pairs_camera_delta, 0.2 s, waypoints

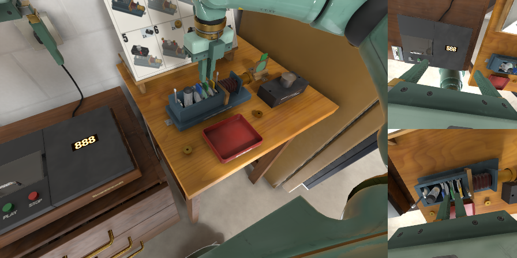R 34 -149 507, 0 58 81, 87 -40 29, 12. L -301 -110 312, 0 58 81, 89 -37 26, 110. Base. Camera 454, 0 -58 -81

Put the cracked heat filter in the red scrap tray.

R: position x=+0 y=+12 z=+17 rotation rx=+0.0 ry=-0.4 rz=+0.3 | base forward=+0 left=+0 turn_left=+0.0
